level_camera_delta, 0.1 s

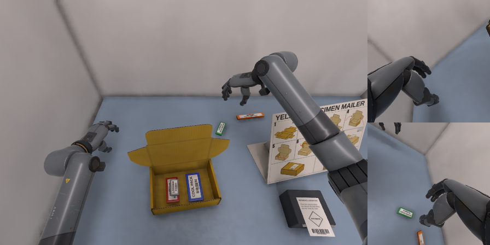R 205 485 529, 5 100 7, -82 0 57, 50, tips 17 13 124, 27 80 125, 6 80 125, -16 80 121. L -289 580 400, 8 90 42, -15 43 -89, 60, tips 17 -8 124, 27 -85 125, 6 -85 125, -16 -85 121. Base. Head 0 50. Camera 1493, 0 77 64, 100 0 0

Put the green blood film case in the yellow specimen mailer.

R493552506500498500501t500500500i500500500r500500500 L500500500500500500501t500500500i500500500m500500500r500500500 B500500500
